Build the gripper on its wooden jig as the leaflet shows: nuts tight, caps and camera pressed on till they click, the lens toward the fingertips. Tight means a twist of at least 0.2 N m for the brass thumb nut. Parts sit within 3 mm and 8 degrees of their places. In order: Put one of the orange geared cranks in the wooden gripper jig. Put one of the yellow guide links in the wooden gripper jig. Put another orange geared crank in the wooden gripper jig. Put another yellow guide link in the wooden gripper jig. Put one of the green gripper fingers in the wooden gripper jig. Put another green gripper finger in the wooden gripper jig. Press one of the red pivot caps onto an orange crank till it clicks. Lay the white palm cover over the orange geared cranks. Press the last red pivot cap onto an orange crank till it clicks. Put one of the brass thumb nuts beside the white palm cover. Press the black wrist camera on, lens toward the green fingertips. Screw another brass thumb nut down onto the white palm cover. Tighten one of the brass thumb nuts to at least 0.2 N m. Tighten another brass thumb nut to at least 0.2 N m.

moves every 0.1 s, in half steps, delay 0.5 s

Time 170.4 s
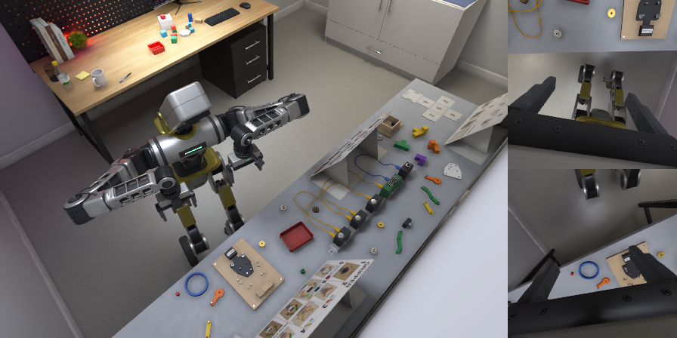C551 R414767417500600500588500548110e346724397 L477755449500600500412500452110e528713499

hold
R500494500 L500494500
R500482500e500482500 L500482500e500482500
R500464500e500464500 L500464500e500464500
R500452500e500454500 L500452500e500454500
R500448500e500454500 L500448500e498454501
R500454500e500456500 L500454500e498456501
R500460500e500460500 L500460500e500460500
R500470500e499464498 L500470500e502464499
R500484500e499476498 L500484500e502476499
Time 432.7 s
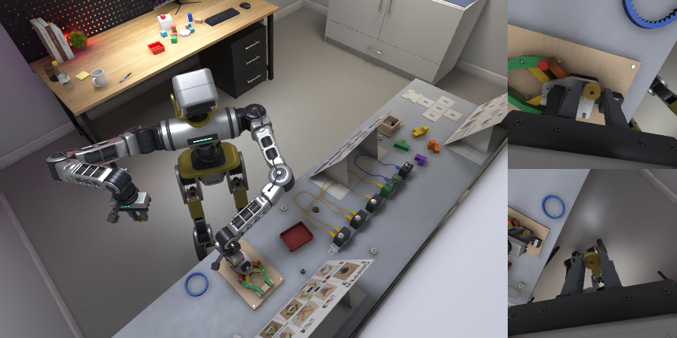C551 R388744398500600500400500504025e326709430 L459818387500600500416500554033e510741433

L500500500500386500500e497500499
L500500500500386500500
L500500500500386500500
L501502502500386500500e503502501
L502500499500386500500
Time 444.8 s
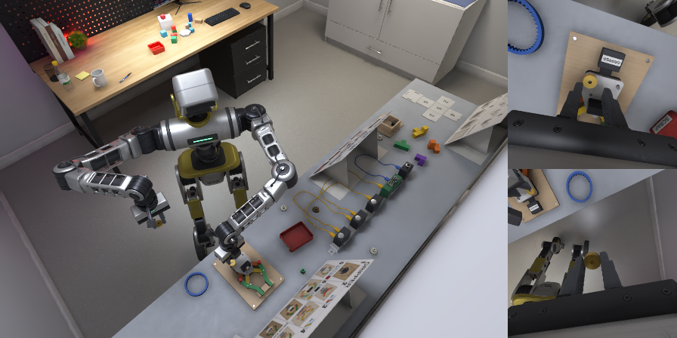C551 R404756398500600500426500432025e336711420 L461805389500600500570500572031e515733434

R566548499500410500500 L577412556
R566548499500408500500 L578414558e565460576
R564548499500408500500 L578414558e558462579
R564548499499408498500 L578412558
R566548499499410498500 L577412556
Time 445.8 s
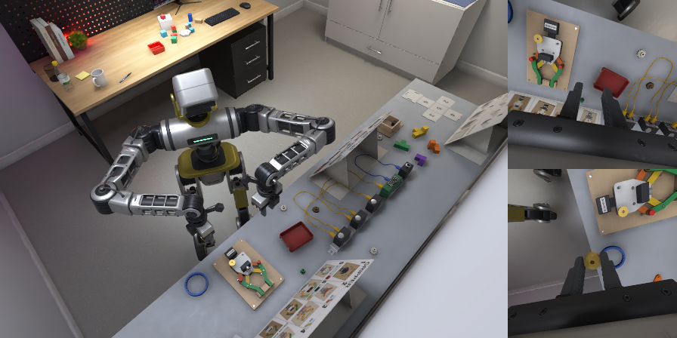C551 R442784397499600501582501443025e368724405 L502758419500600500570501572031e551713469

R564546499500412500500 L512488508
R559546499497414499500 L503496503
R549544501497428499500
R536542499500448500500
R521544499500470500500
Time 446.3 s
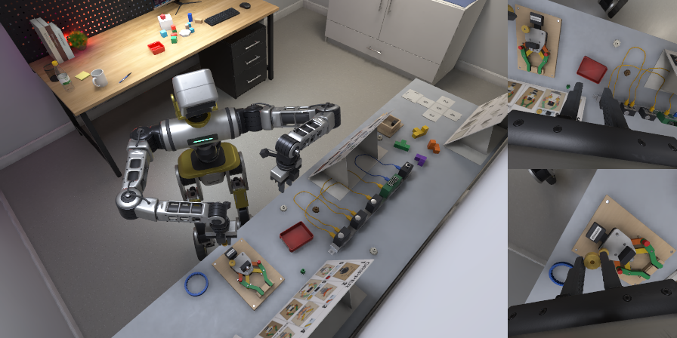C551 R457796397499600500599501516025e387731404 L514745427500600500570500572031e556712482

R511544500499486498500
R504534500
R500522500500498500500
R500512500
R500504500
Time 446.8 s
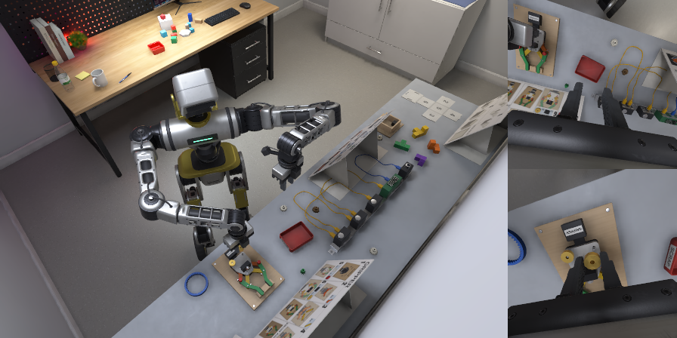C551 R469808397499600499574501567025e400738407 L514744428500600500570500572031e556711483

hold
hold
hold
R499502498
R499506496
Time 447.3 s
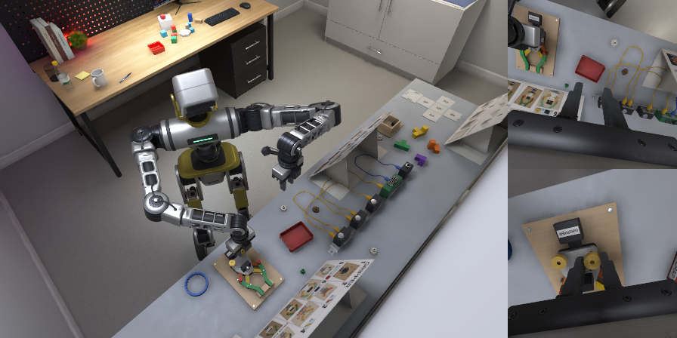C551 R470814397500600499573501569025e401741408 L514744428500600500570500572031e556711483

R497510497
R497512499
R500512500
R500512500
R500512500
R500510500
R499508498
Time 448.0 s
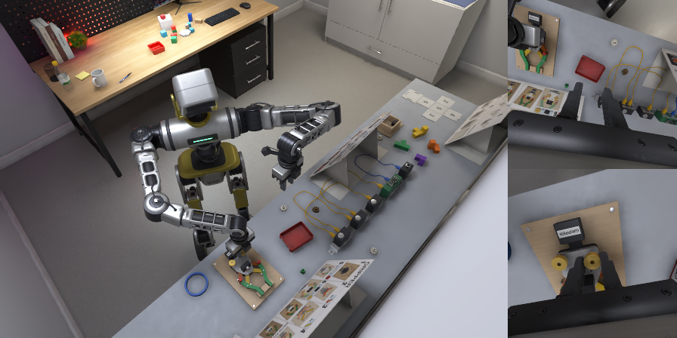C551 R469816396500600499573501569025e400742408 L514744428500600500570500572031e556711483

R500500500
hold
hold
hold
hold
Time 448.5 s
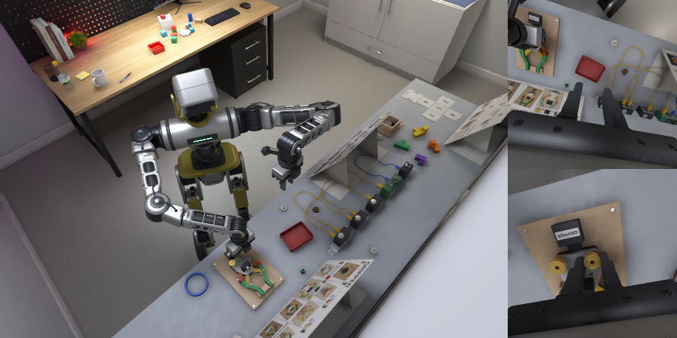C551 R469817396500600500573501569025e401743408 L514744428500600500570500572031e556711483

hold
R499502498500544500500
R499504498500590500500
R499504498500608500500
R499504498500608500500
R499504498500608500500
R499504498500610500500
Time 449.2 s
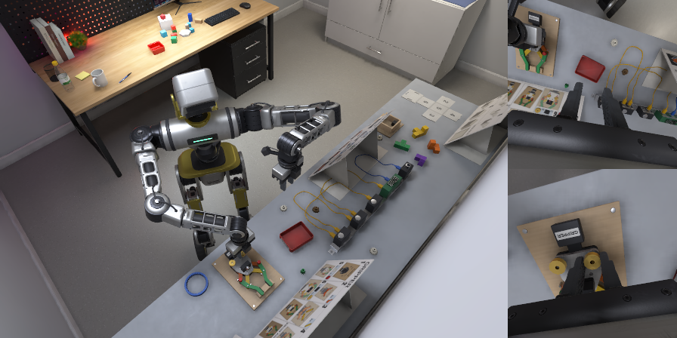C551 R469817396500600500575501566025e401743408 L514744428500600500570500572031e556711483

R499504498500610500500
R499504498500610500500
R499504498499610498500
R499504498499610498500
R499504498500608500500
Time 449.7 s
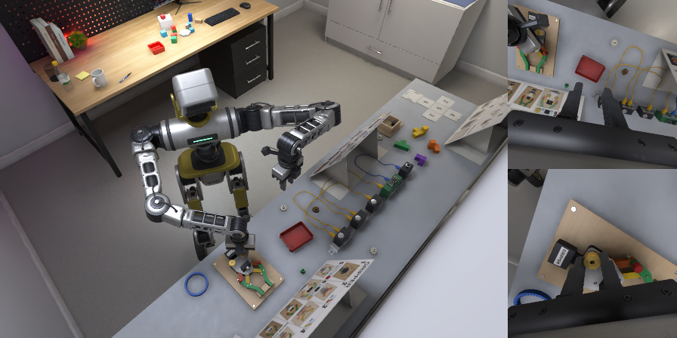C551 R469817396499600500597501474025e401745408 L514744428500600500570500572031e556711483

R499504498500608500500
R499504498500610500500
R499504498500610500500
R499504498500610500500
R499504498500608500500
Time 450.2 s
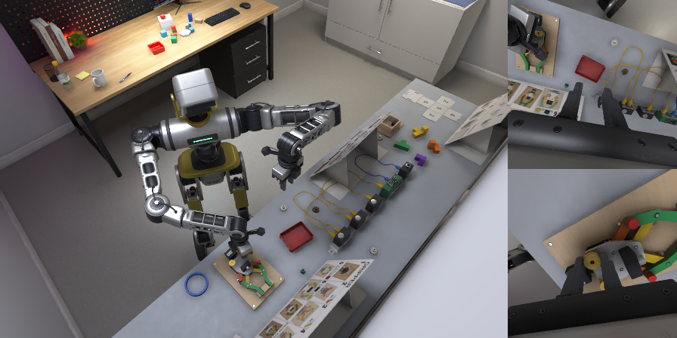C551 R469817396500600500529500404025e400746408 L514744428500600500570500572031e556711483

R499504498500608500500
R499504498500610500500
R499504498500610500500
R499504498500610500500
R499504498500610500500
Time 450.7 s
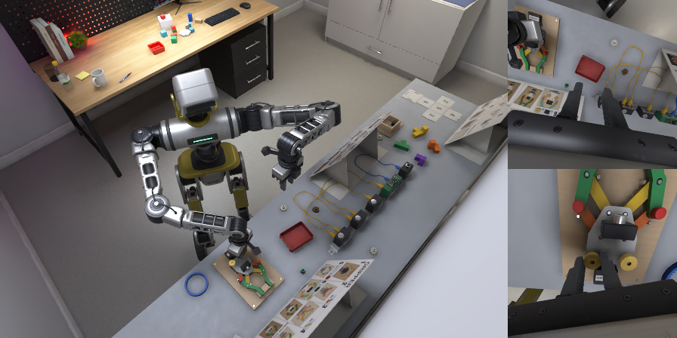C551 R469817396500600500428500431025e400748409 L514744428500600500570500572031e556711483

R499504498500610500500
R499504498500608500500
R499504498500608500500
R499504498500610500500
R499504498500602500500
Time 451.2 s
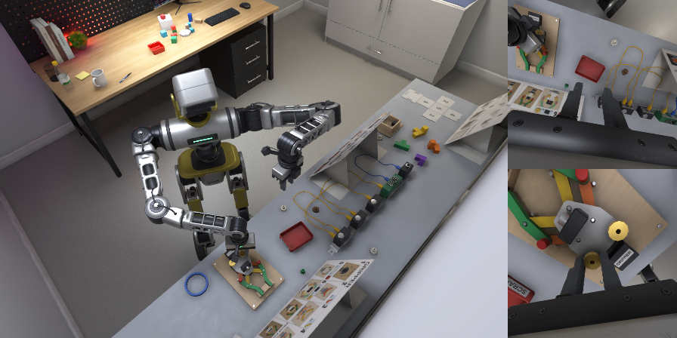C551 R469817396500600500401500515025e400750409 L514744428500600500570500572031e556711483

R499504498500564500500
R499504498500524500500
hold
hold
R500500500
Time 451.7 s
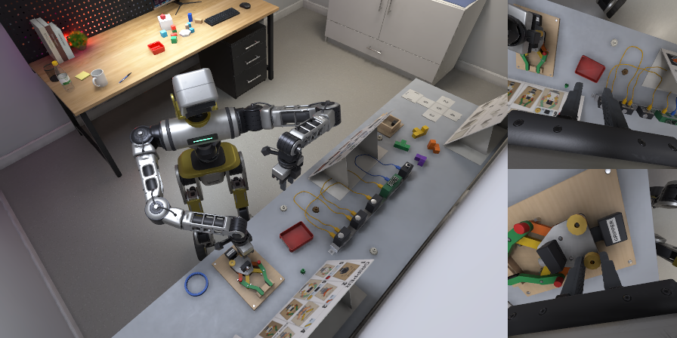C551 R469817396500600500467500594025e399752410 L514744428500600500570500572031e556711483

hold
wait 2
R500500500500500500510
R500500500500500500508
hold
hold
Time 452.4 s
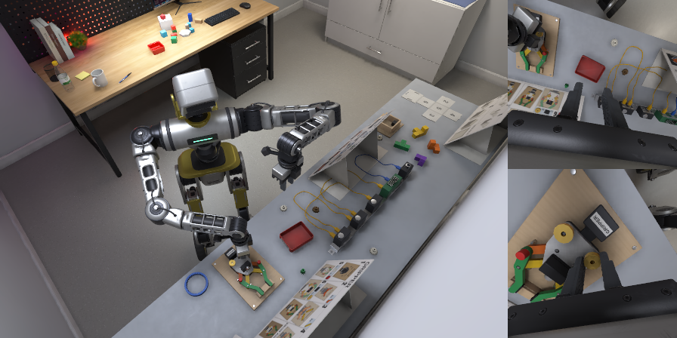C551 R469817396500600500477500597025e399752410 L514744428500600500570500572031e556711483

R500500500500496500500
R500500500500462500500
R499500498500418500500
R499500498500394500500
R500500500500388500500
R500500500500386500500
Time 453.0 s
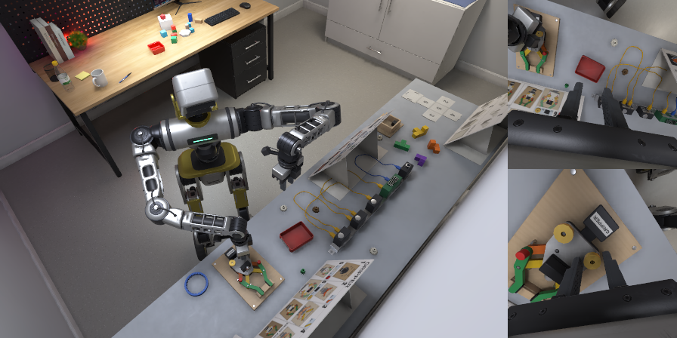C551 R469817396500600500476500597033e399752410 L514744428500600500570500572031e556711483

R500500500500386500500
R500500500500386500500
R500500500500386500500
R500500500500386500500
R500500500500386500500
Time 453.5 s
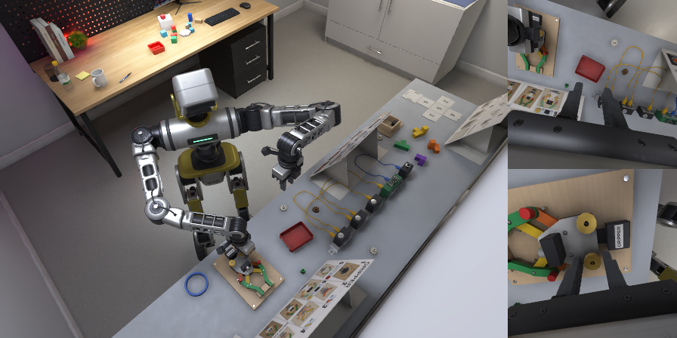C551 R469817396500600500413500550033e399750409 L514744428500600500570500572031e556711483

R500500500499386498500
R500500500500386500500
R500500500500388500500
R503500501500388500500
R500500500500386500500
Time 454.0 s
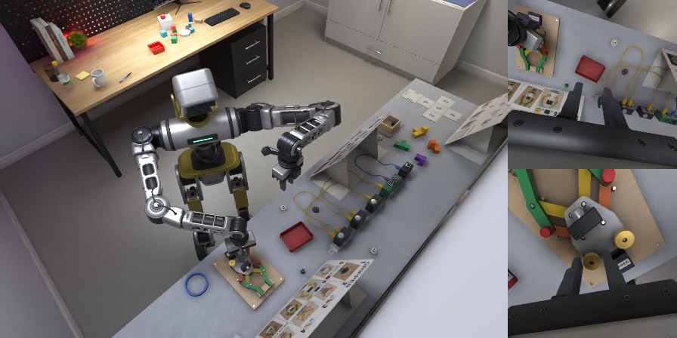C551 R469817396499600500414499448033e400748409 L514744428500600500570500572031e556711483

R500500500500386500500
R500500500500386500500
R500500500500386500500
R500500500500386500500
R500500500500386500500
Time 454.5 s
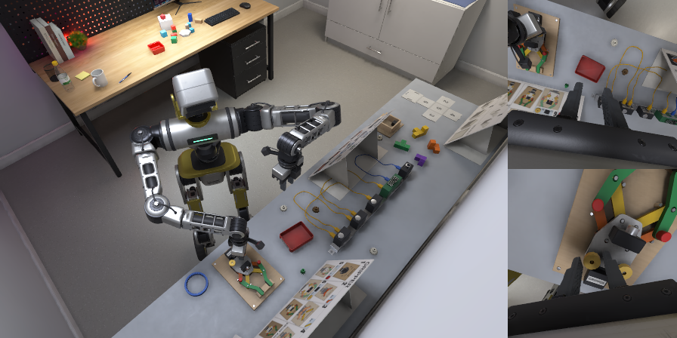C551 R469817396500600500513500401033e400746408 L514744428500600500570500572031e556711483

R500500500500388500500
R500500500500388500500
R500500500500386500500
R500500500500386500500
R500500500500386500500
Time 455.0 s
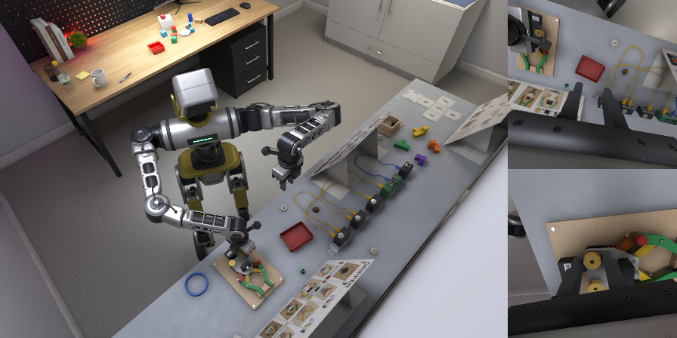C551 R469817396500600500593500463033e400745408 L514744428500600500570500572031e556711483

R500500500500390500500
R500500500500424500500
hold
R500500500500494500500
hold
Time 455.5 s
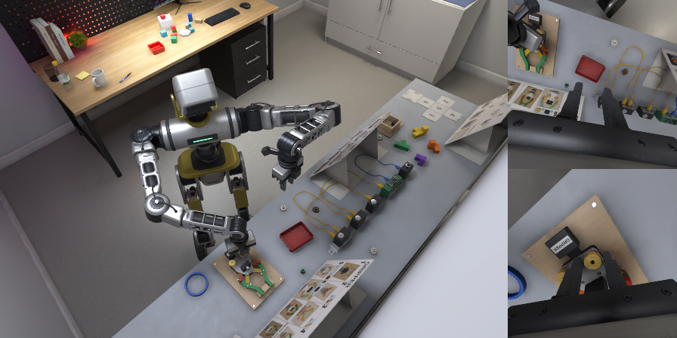C551 R469817396500600500584500554033e400744408 L514744428500600500570500572031e556711483

hold
R500500500500502500467
hold
hold
hold
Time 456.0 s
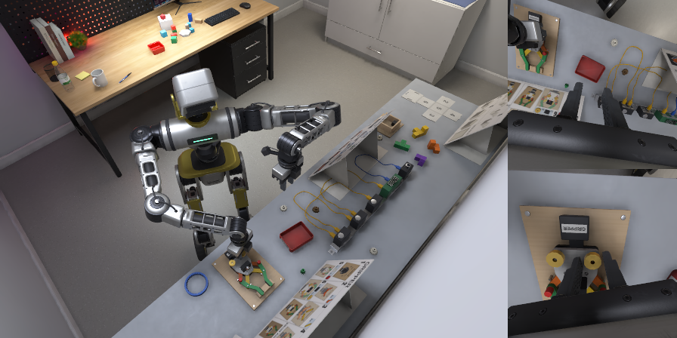C551 R469817396500600500552500585033e401743408 L514744428500600500570500572031e556711483

R499500498500502500500
R499500498500536500500
R499500498500582500500
R499500498500608500500
R499500498500614500500
R499500498500614500500
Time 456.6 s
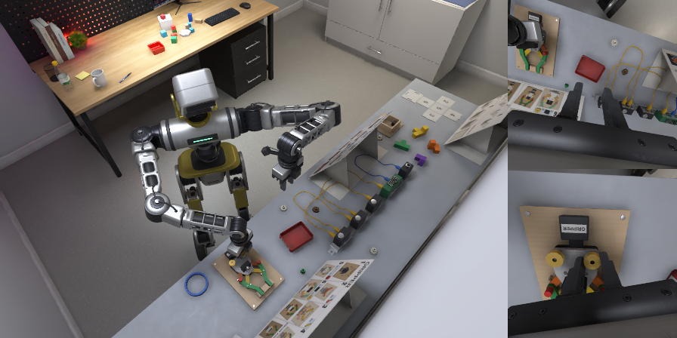C551 R469817396500600500553500585025e401743408 L514744428500600500570500572031e556711483

R499500498501614502500
R499500498500614500500
R499500498500614500500
R499500498500614500500
R499500498500614500500
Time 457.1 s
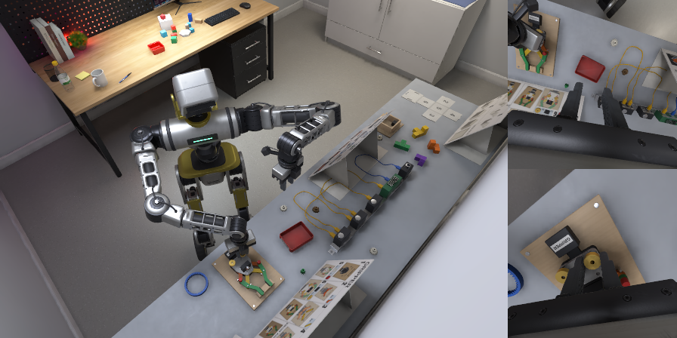C551 R469817396500600500598500520025e400744408 L514744428500600500570500572031e556711483

R499500498500614500500
R499500498500614500500
R499500498500614500500
R499500498500614500500
R499500498500614500500
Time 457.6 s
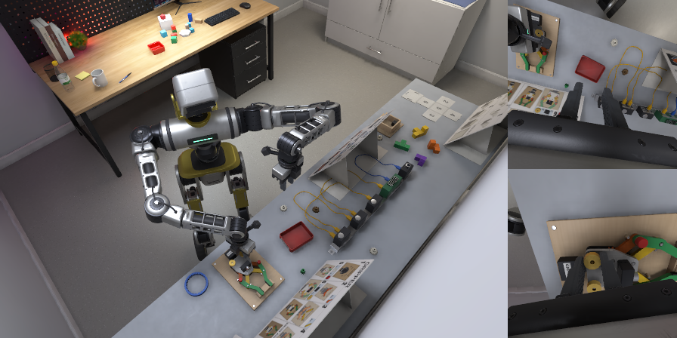C551 R469817396500600500565500424025e400746408 L514744428500600500570500572031e556711483

R499500498500614500500
R499500498502614499500
R499500498502614499500
R499500498500614500500
R499500498500614500500
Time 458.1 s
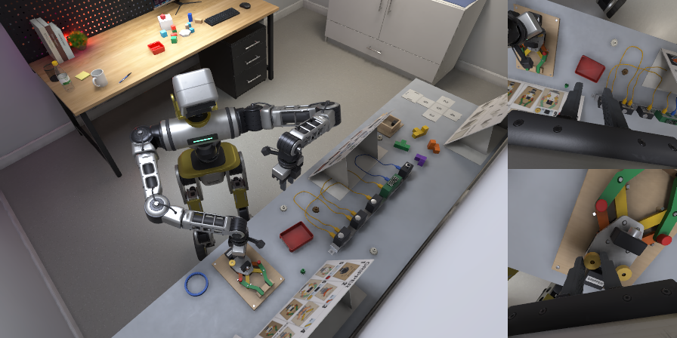C551 R469817396500600500466500406025e400747409 L514744428500600500570500572031e556711483

R499500498500616500500
R499500498500616500500
R499500498500614500500
R499500498500614500500
R499500498500614500500
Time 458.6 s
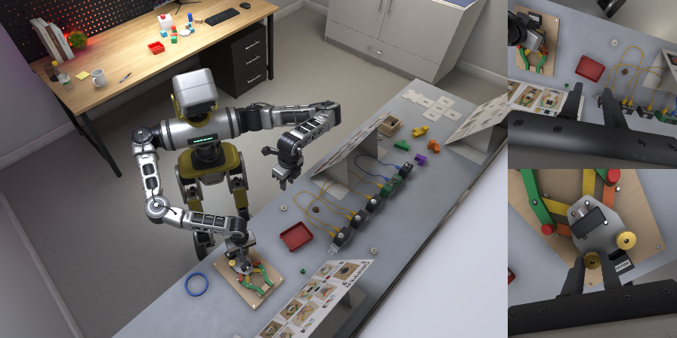C551 R469818396500600500400500494025e400749409 L514744428500600500570500572031e556711483

R499500498500610500500
R499500498500576500500
R499500498500532500500
hold
hold
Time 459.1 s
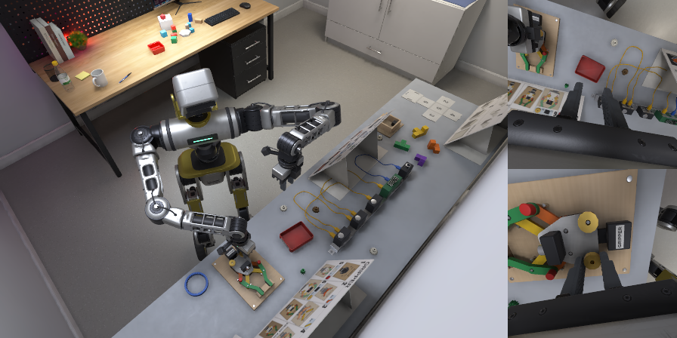C551 R469818396500600500438500579025e399752410 L514744428500600500570500572031e556711483

R499500498500500500510
R499500498500498500508
R500500500500496500500
R501500502500462500500
R501500502500418500500
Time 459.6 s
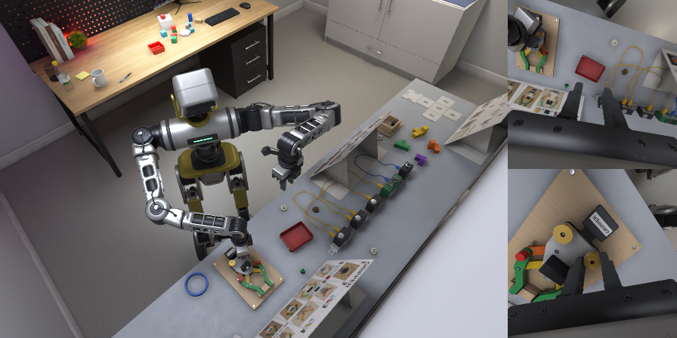C551 R469818396500600500479500598025e399753410 L514744428500600500570500572031e556711483

R501500502500392500500
R500500500500386500500
R500500500500386500500
R500500500500386500500
R501500502500386500500
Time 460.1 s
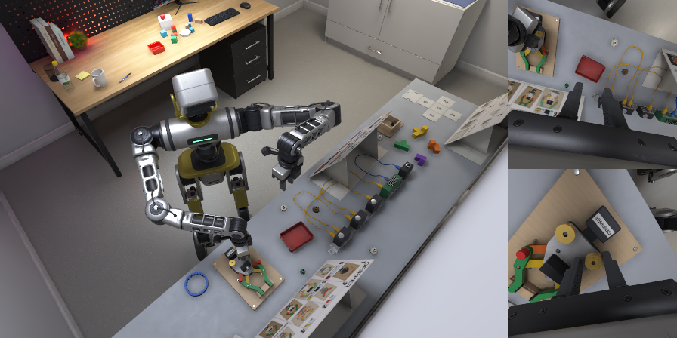C551 R469818396499600500460500592033e399752410 L514744428500600500570500572031e556711483

R500500500500388500500
R500500500500388500500
R500500500500386500500
R500498500500386500500
R500500500500386500500
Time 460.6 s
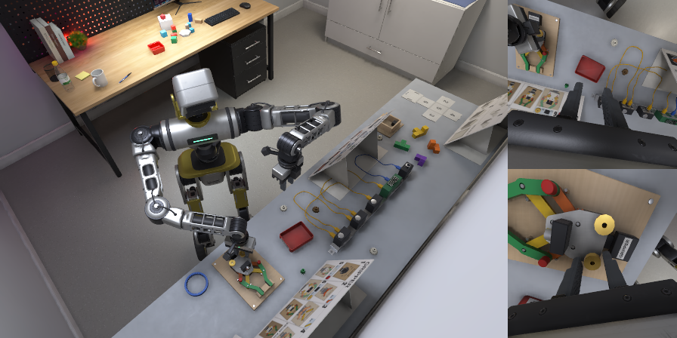C551 R469818396499600500401499510033e400749409 L514744428500600500570500572031e556711483

R500500500500386500500
R500500500502386499500
R502500499502388499500
R500500500500388500500
R500500500500386500500
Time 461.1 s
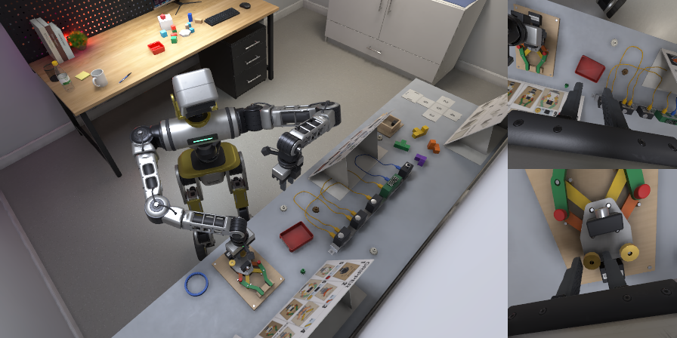C551 R469818396499600500451499413033e400747409 L514744428500600500570500572031e556711483

R500500500500386500500
R500500500499386498500
R500500500499386498500
R500500500500386500500
R500500500500386500500
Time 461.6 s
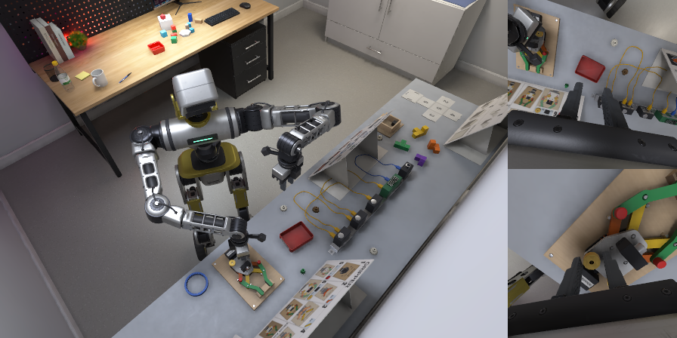C551 R469818396499600500551500414033e400746408 L514744428500600500570500572031e556711483

R500500500500388500500
R500500500500388500500
R500500500500386500500
R500500500498388501500
R500500500498424501500
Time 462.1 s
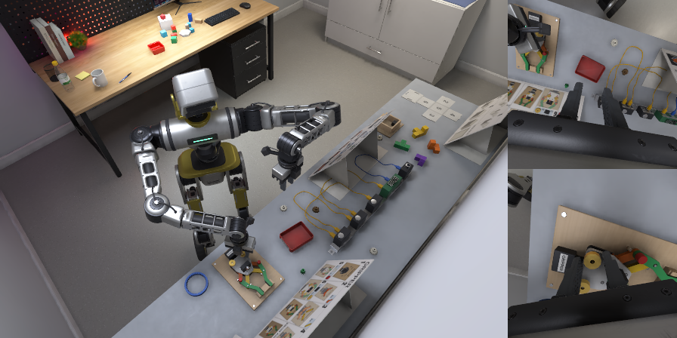C551 R469818396500600500600500493033e400744408 L514744428500600500570500572031e556711483

R500500500500470500500
hold
hold
R500500500500500500467
hold
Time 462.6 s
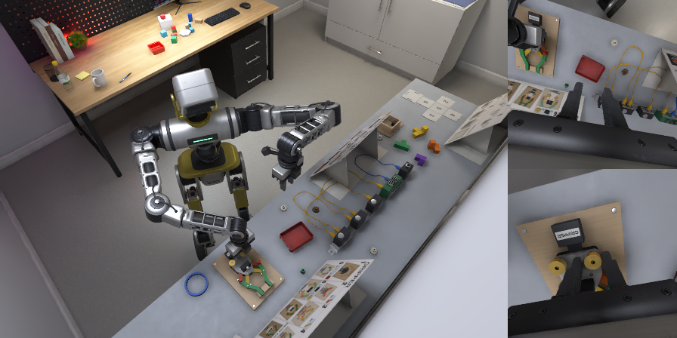C551 R469818396500600500556500583033e401744408 L514744428500600500570500572031e556711483

hold
hold
R499500498500504500500
R499500498500538500500
R499500498500582500500
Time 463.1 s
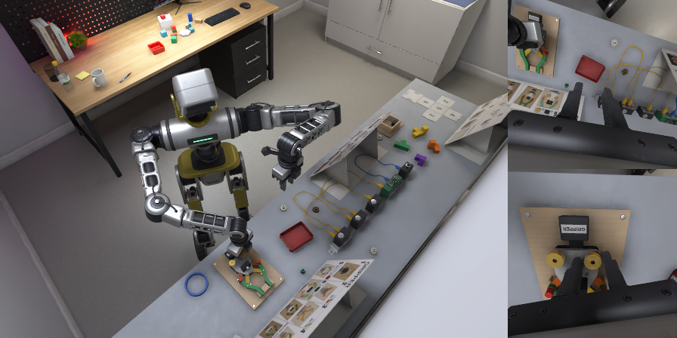C551 R469818396500600500554500584025e401744408 L514744428500600500570500572031e556711483

R499500498500606500500
R499500498500612500500
R499500498500614500500
R499500498500614500500
R499500498500614500500
R499500498500614500500
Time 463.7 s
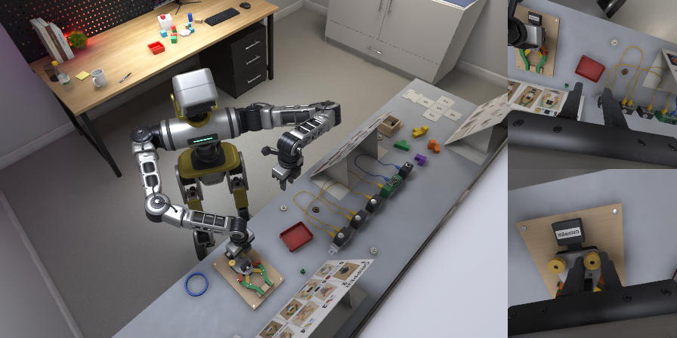C551 R469818396500600500582500557025e401744408 L514744428500600500570500572031e556711483

R499500498500614500500
R499500498500614500500
R499500498502614499500
R499500498502614499500
R499500498500614500500
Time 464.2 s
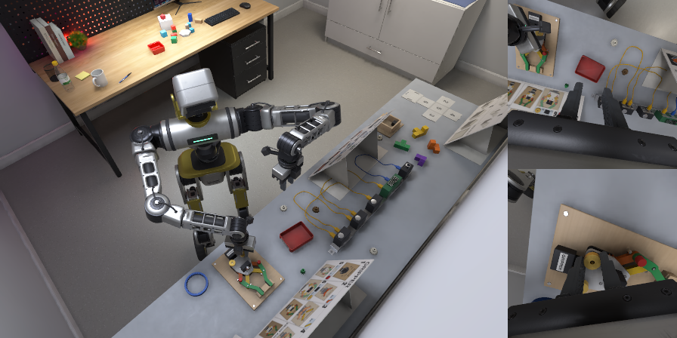C551 R469818396500600500585500447025e400745408 L514744428500600500570500572031e556711483

R499500498501614502500
R499500498500614500500
R499500498500614500500
R499500498500614500500
R499500498500614500500
